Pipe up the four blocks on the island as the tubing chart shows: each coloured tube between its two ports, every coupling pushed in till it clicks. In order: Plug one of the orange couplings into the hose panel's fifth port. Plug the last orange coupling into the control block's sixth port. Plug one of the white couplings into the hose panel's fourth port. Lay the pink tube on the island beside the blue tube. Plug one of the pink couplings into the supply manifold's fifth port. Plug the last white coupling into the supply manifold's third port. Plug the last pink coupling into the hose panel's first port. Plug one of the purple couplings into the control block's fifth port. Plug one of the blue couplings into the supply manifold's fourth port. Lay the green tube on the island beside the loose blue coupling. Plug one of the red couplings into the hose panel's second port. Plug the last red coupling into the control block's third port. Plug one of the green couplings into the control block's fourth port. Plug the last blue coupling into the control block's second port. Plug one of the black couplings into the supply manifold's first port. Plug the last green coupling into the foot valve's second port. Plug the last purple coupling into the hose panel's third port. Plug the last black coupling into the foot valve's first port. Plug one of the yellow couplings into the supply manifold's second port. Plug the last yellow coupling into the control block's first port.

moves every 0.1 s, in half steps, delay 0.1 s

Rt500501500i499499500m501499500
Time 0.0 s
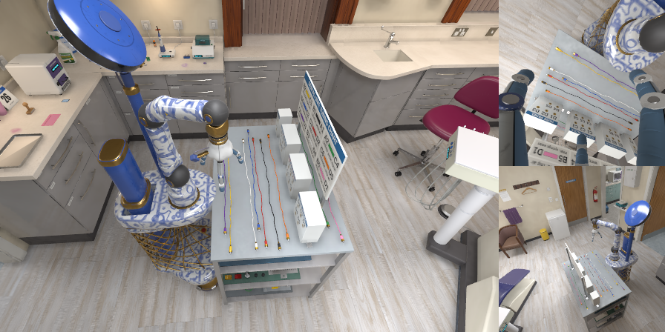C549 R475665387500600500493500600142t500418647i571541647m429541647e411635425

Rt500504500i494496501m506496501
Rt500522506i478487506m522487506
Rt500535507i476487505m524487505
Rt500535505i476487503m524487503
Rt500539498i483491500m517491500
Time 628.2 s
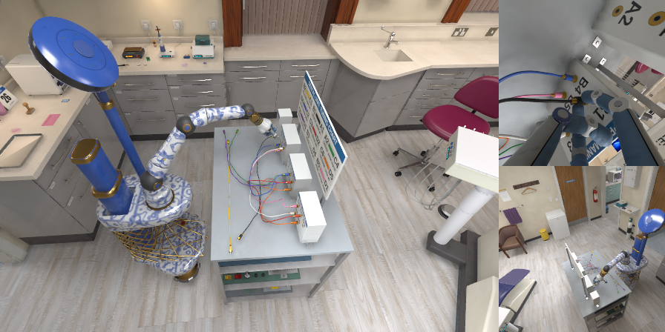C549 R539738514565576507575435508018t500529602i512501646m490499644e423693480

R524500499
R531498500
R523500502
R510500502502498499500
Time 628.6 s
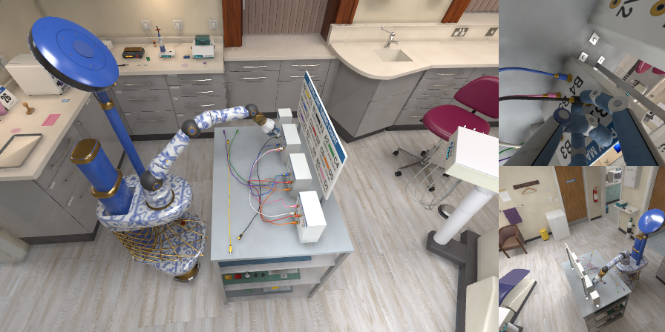C549 R543738514564576507576435508018t500529602i511498644m490496643e427697479

hold
hold
R504498500
R504496500
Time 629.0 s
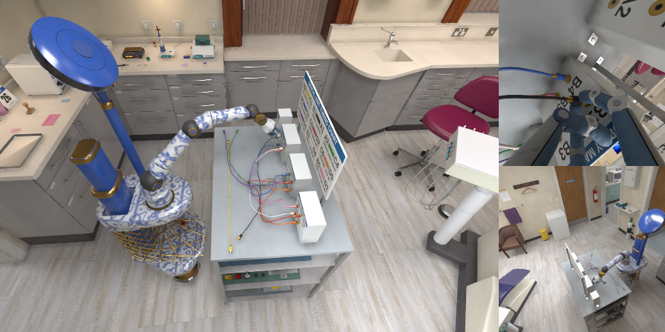C549 R543738515564576508576435509018t500529602i511497644m489495643e428698479

R506496499
hold
R508498498
R509498500
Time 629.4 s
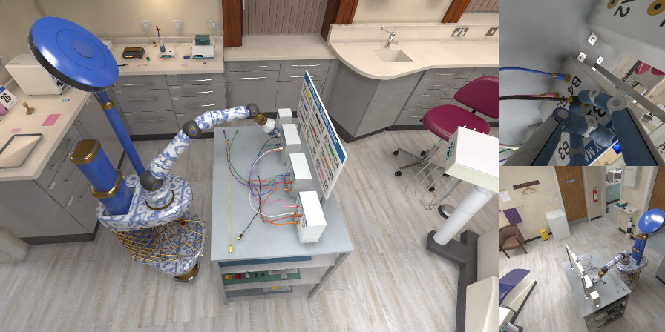C549 R543737515564576508576435509019t500529602i511497644m489494642e429698479

hold
hold
hold
R511498499
R514498497
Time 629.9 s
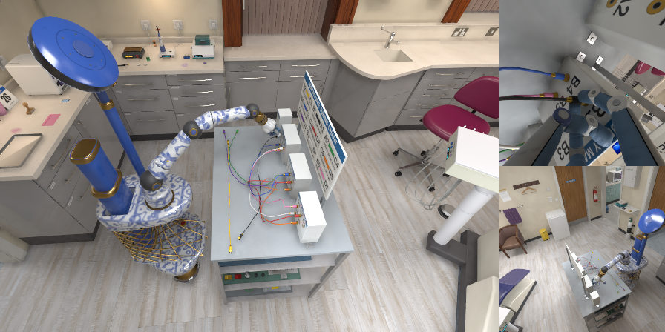C549 R544737515564576508576435509019t500529602i511496644m489494642e429698479

R517498498499498498500
R517500498
hold
hold
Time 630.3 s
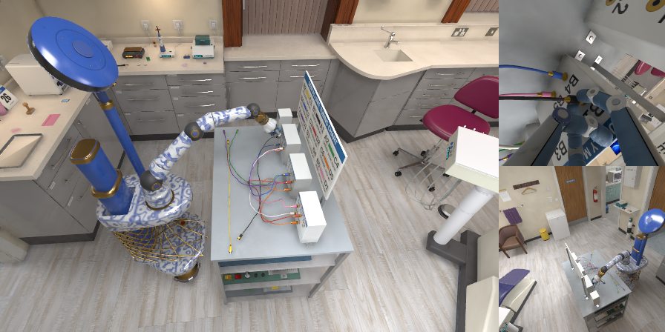C549 R545737515564576508576435510021t500529602i511493643m490490641e431700478

hold
hold
Rt500499499i485505494m516507493
Ri477505488m522506488
hold
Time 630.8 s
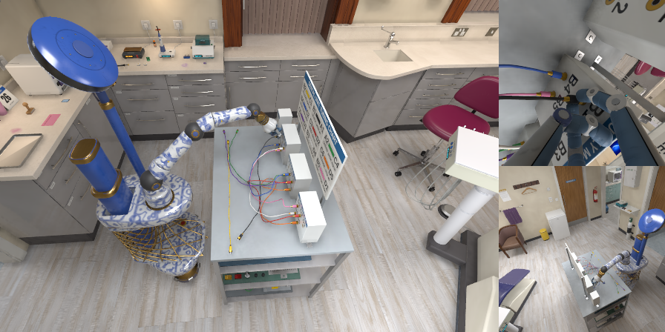C549 R545737515564576508576435510021t500529602i511493642m490490640e432701478

Rt500500501m522507490
hold
hold
hold
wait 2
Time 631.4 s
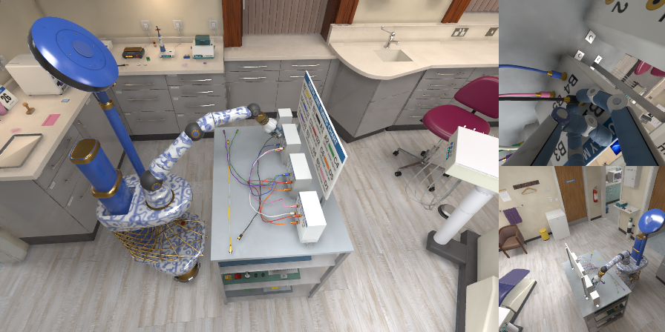C549 R545737515564576508576435510021t500528602i512493642m490490639e432701478

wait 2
R514500497
R519500497
R521502498501498497500
R519502497
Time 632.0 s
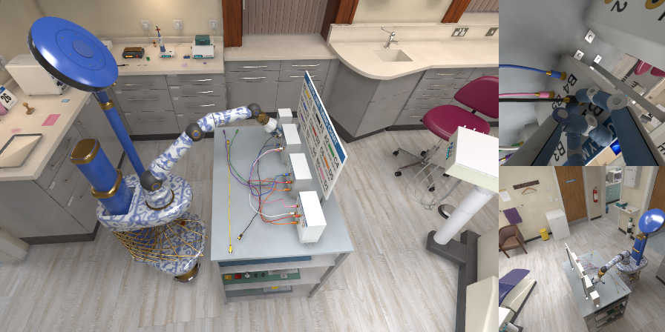C549 R546737515564576508576435510022t500528602i512492641m490489639e433702478

R514500497t500500501
Rt500500498
Rt500500497
Rt500499494
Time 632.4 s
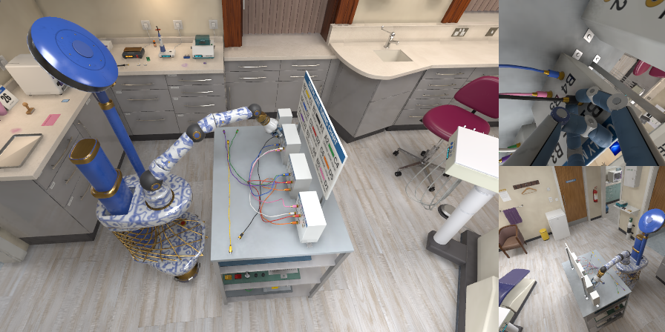C549 R547737515564576509575435510022t500527600i512492641m490488639e433702478

Rt500499497
R501502497t500500501
R489502496
R479502497
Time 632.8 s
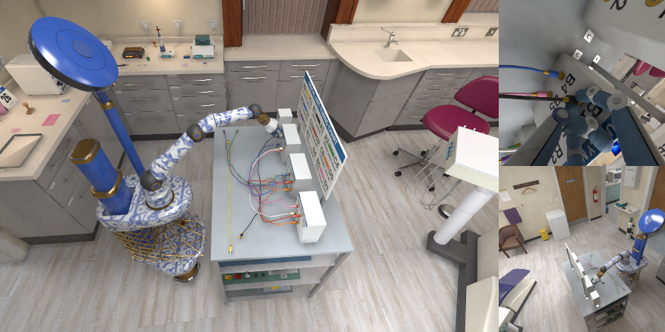C549 R547737515564576509575435510021t500527596i512493641m490489639e433701478

R474500497
R479498497500502500500
hold
hold
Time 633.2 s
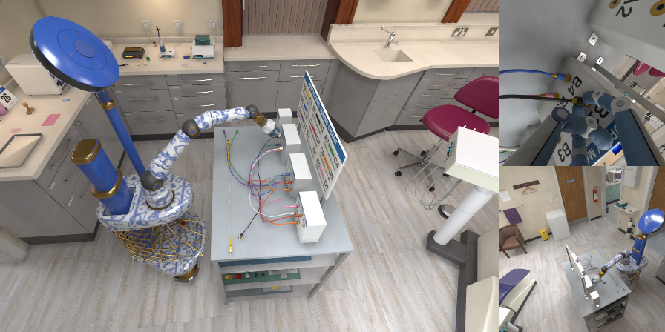C549 R543738514565576509575435510017t500527598i512504645m490500644e427696478

hold
Rt500501504i492499495m506500495
Rt500501502i510506499m490506499
hold
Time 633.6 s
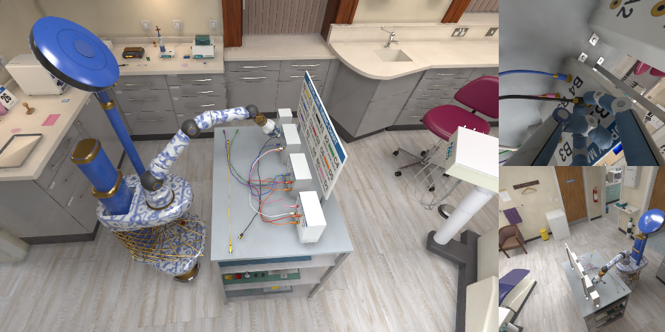C549 R543738514565576509575435510018t500528601i512505645m490501643e427696479

Ri511504499m490505498
Rt500500501i502501501m496504502
Ri497500502m501502503
Ri495499503m504501504
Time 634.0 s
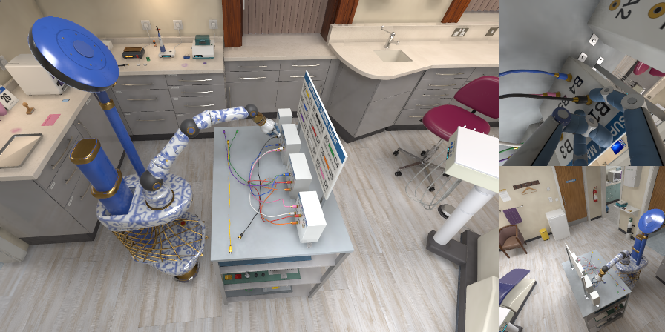C549 R542737514565576509575435510032t500528601i520509644m481507643e426695479

Rt500500501i495499502m504501503
R500500500
Ri498500500
hold
hold
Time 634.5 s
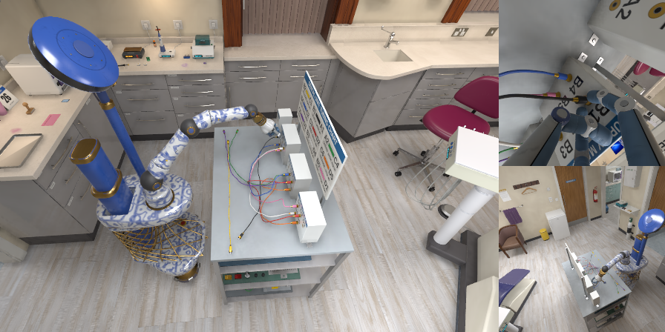C549 R542737514565576509575435510026t500528602i515508647m485509647e426695479

R485480501500496500500
R466462503500492500500
R445460516499482498500
R435472532499470498500e445448483
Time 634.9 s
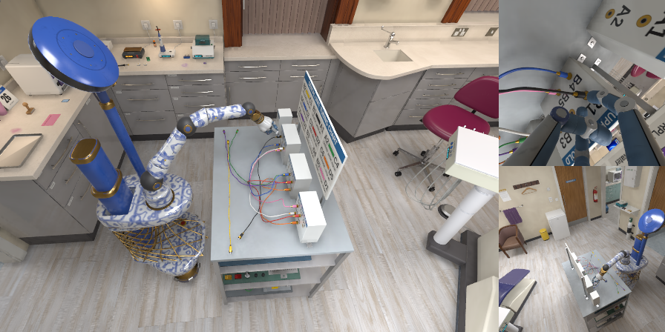C549 R536732516565575513574434515026t500528603i515509647m485509647e420688477

R429480542500464500500e446452477
R426486543502462499500
R426490545502462499500
R425494546502462499500
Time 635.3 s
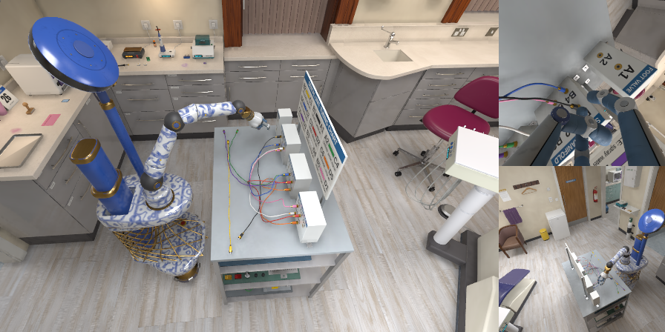C549 R522729524561574529567433532026t500528602i515509647m485509647e412681473

R427498547500462500500
R425500548500462500500
R427508547502462499500
R429520546503460501500
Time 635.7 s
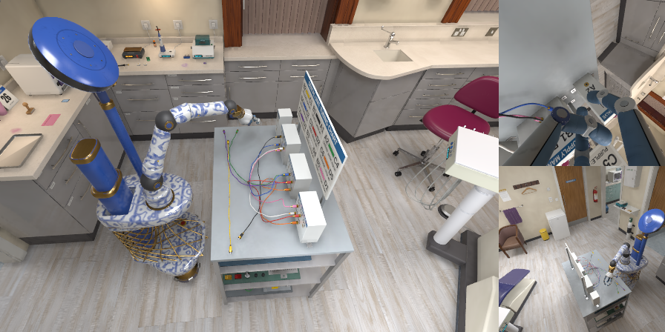C549 R505728535552573545555432549026t500528603i515509647m485509647e405674466

R434532543503460501500
R438544542503462501500
R444558536503462501500
R452566533503460501500
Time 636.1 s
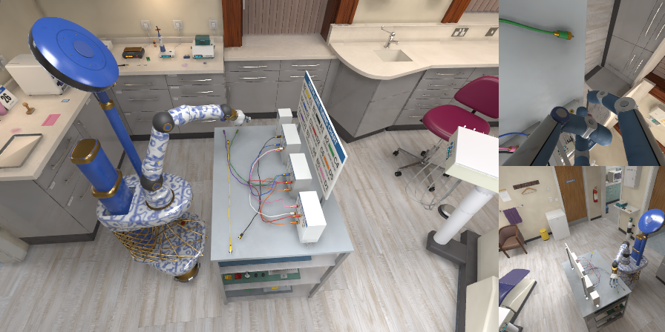C549 R489738545536572560536430562026t500528602i515509647m485509647e405672460

R457570530503462501500
R462570528502466499500
R474564520502478499500
R485556510e521514507
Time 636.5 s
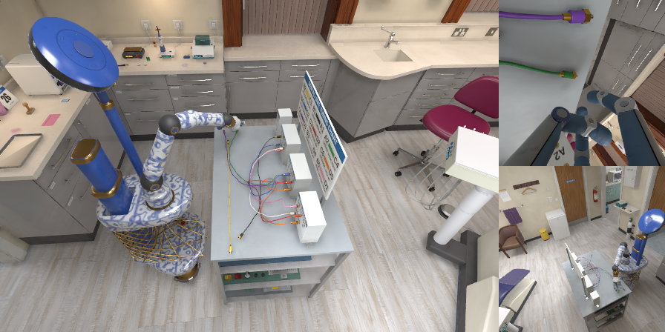C549 R481752551521571567520429568026t500528603i515509647m485509647e412675459

R492534502
hold
hold
hold
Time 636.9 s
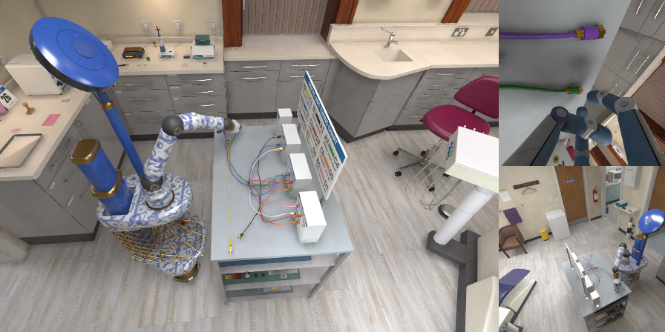C549 R480757552521571568520429568026t500528602i515509647m485509647e413676460

R496518497
R491534495
R494538496
R496532497
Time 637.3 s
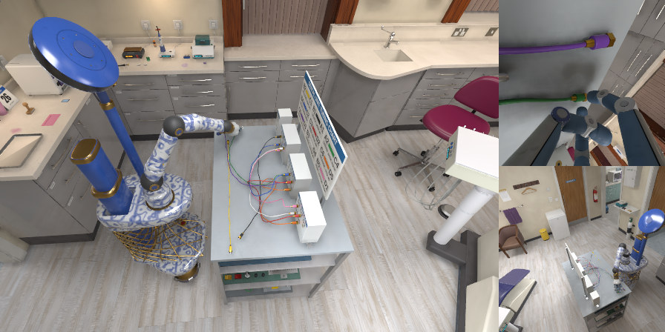C549 R479761551521571568520429568026t500528602i515509647m485509647e414677460

R499518498
R500508500
Ri501496500m500497500
Ri502494500m500495500
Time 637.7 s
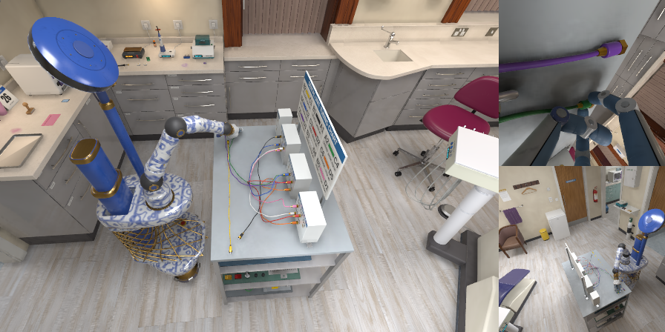C549 R478764551521570568520429567027t500528603i514511647m485510647e416678459

Ri493490500m508491500
Ri485487492m516488492
Rm515489491
Ri489489492m511490492
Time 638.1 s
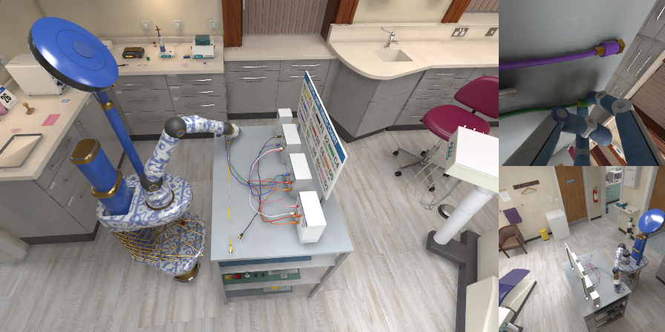C549 R478763551521570568520429567021t500528602i512508647m489507647e416678459

Ri490490493m509492494
Ri491490494m508492495
hold
hold
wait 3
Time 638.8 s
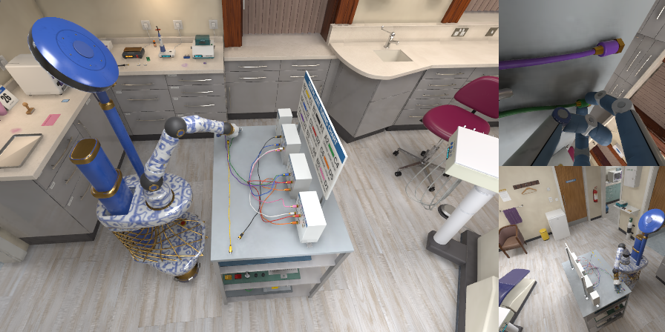C549 R478763551521570568520428567021t500528603i512507647m489506646e416678459

hold
R499506498t500500499
R499504498
R501504497
R501504497t500500501i491492495m509494495
hold
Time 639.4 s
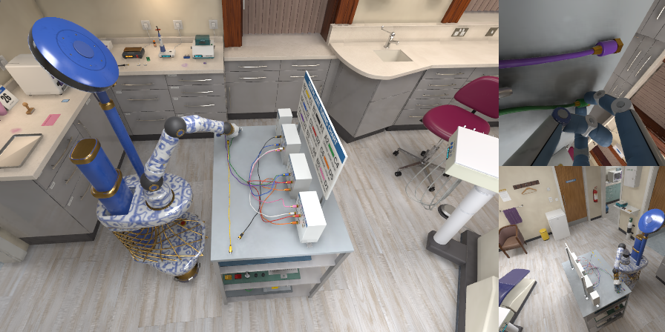C549 R478763551521570568520429567020t500528602i512505646m489505646e416677459

Ri491493495
hold
hold
R500500500500500500500t500500498i490493494
hold
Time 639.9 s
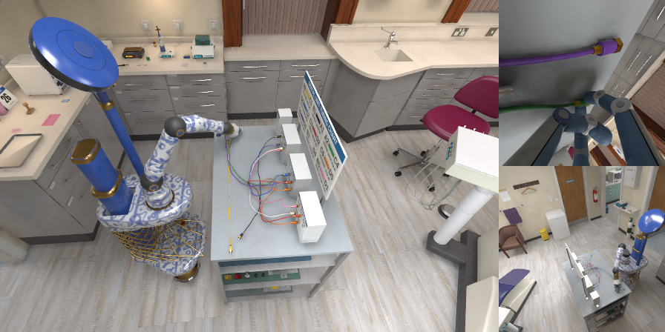C549 R478763551521570568520429567020t500528603i512505646m489504646e416677459

Ri490495495
Rm510498496
hold
hold
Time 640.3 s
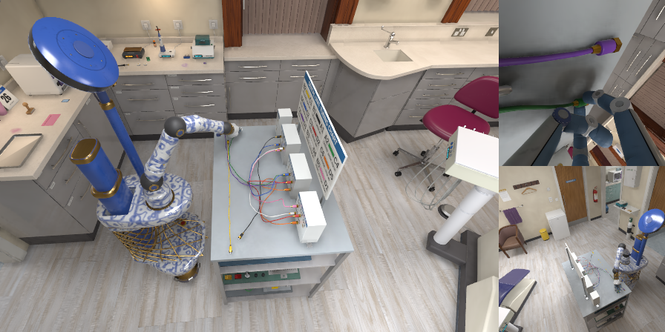C549 R478762551521570568520429567019t500528601i512503646m489503646e416677459

R501506497498500501500
R501510497
R501510497498502501500
Rt500500502
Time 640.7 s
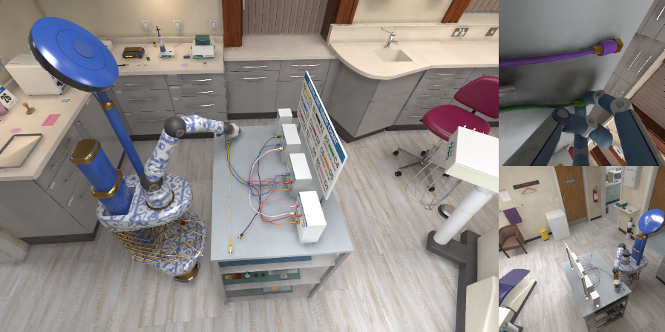C549 R478763551521570568520429567019t500528601i512505646m489504646e416677459

Rt500499500
Rt500500499
Rt500500499
hold
R500500500500500500500t500500501
Rm509495495
Rt500500502
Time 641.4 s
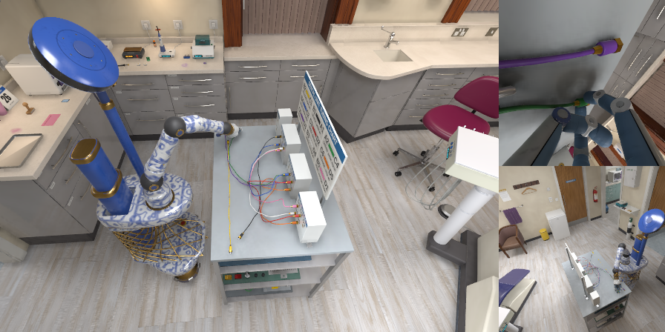C549 R478763551521570568521429567019t500528601i512504646m489504646e415677459

Rt500500501m509497496
hold
hold
R502506499498500501500t500500499
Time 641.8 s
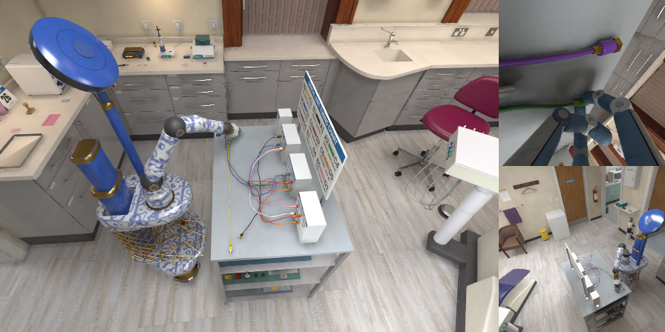C549 R478762551521570568521429567019t500528603i512504646m489503646e415677459

R502508499t500500498
R502510499
hold
Rt500500501
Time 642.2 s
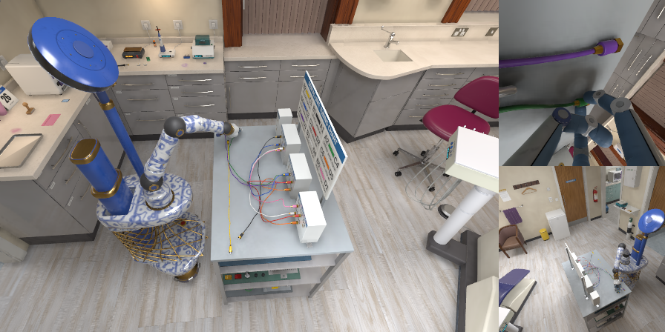C549 R478763551521570568521429567019t500528602i512505646m489504646e416677459

R501508502
Rt500500502
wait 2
R501500502500500500500
Rt500500498
hold
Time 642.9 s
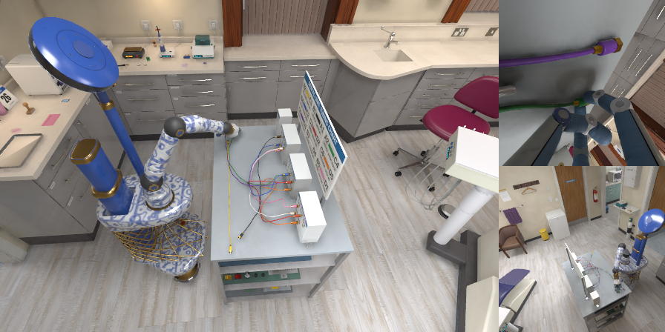C549 R478762551521570568521429567019t500528603i512503646m489503646e415677459

Rm509498496
Ri490497495
R500504500t500500501
R499508498498500501500
R501510497
Rt500500501i489495495
hold
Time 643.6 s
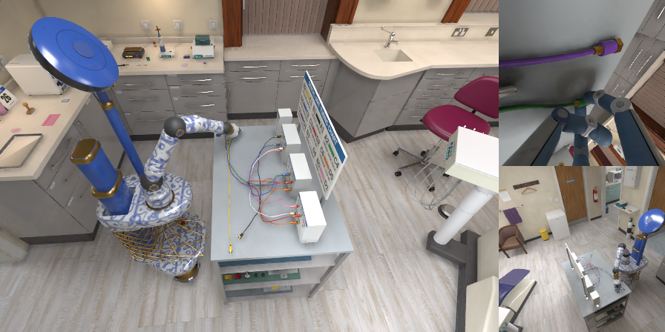C549 R478763551521570568520429567019t500528602i512505646m489504646e416677459

R501508502m509496495
Rt500500498
Ri484494492m515494492
Ri483494492m516494492
Rm516494491
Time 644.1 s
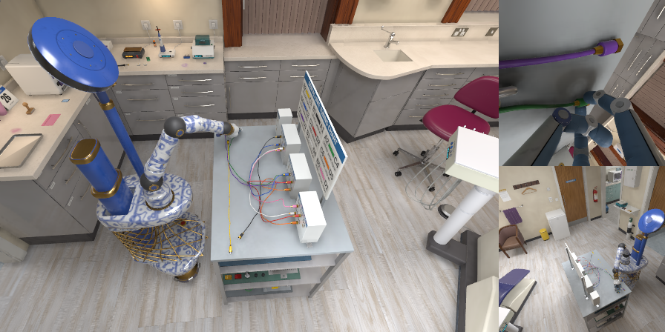C549 R478763551521570568520429567019t500528600i512505646m489504646e416677459

Rt500500501
hold
Rt500500502
hold
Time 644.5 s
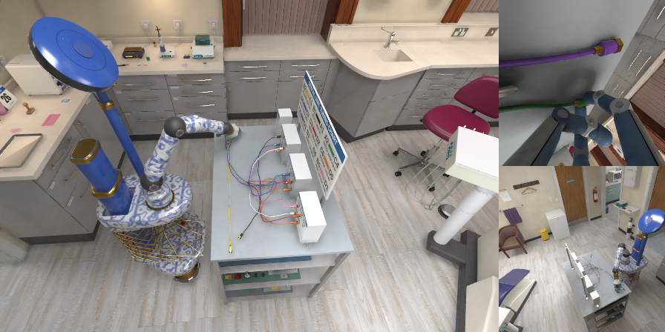C549 R478763551521570568520429567019t500528602i511505647m489504646e416677459

hold
hold
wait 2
R501488502499504503500t500500499
R504468500501510506500
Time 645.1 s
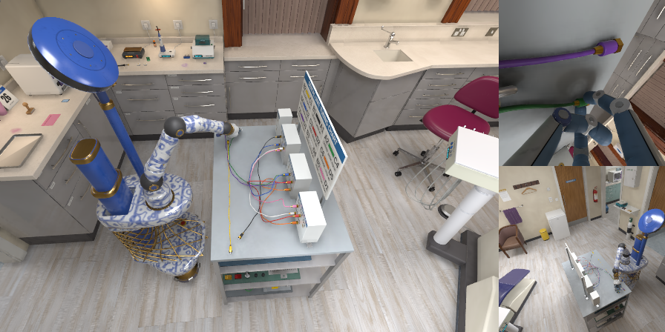C549 R478763551521570568520429567019t500528603i511505647m489504646e416677459

R514454497502520508500m516497492
R527456496504530512500t500500501
R538464495506534513500m517499492
R544470494508534512500
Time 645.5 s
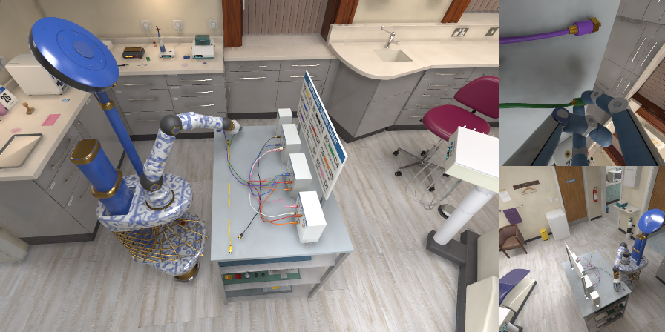C549 R483754550527571565537430561018t500528602i511502646m489501646e410675461

R547474492507534510500
R547476492507536510500
R549482491509536509500
R552486492511534508500
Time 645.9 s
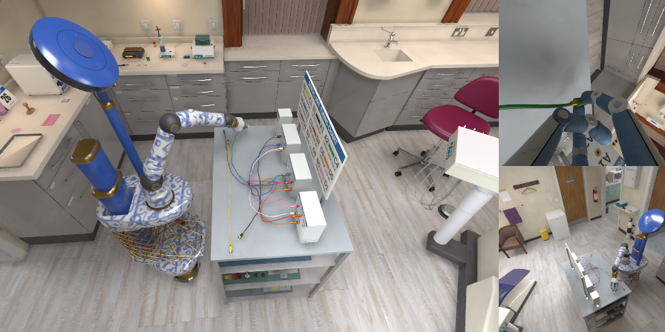C549 R492749549536570561554431547018t500528603i511502646m489501646e409676464

R555492493512534510500
R552494492511534508500
R552496492512536505500
R555498493513536505500
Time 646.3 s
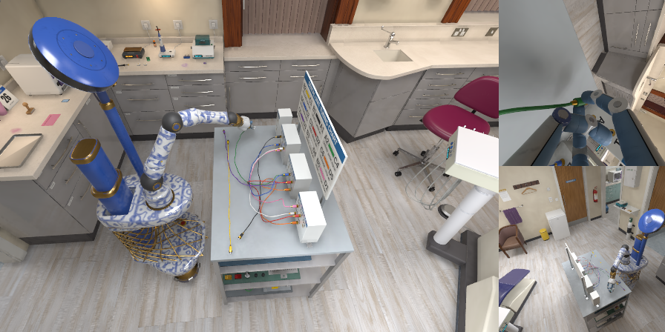C549 R505747547547568556570433523018t500528603i511502646m489501646e411679471

R555502493514534506500
R555500493513534505500
R555498493513536503500
R553500494513534503500
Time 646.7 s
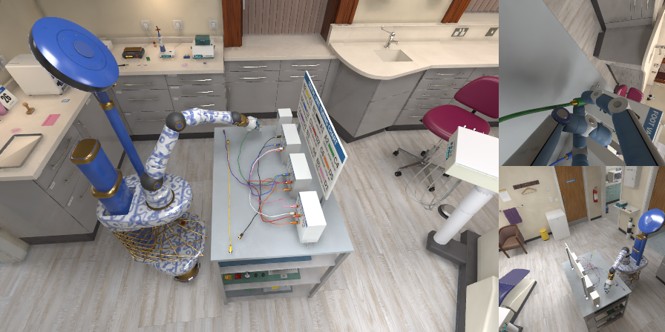C549 R516747545556566550576435501018t500528603i511502646m489501646e413683476

R553502494514534502500
R551502495513532500500
R549506500508522498500
R545510500504510498500
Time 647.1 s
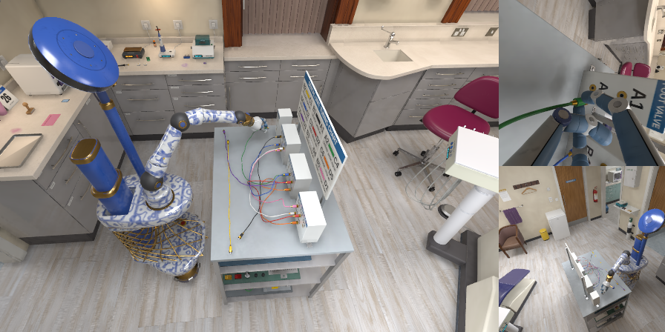C549 R527747544566563541575438476018t500528603i511502646m489501646e415690484

R528508497
R509502500
hold
hold
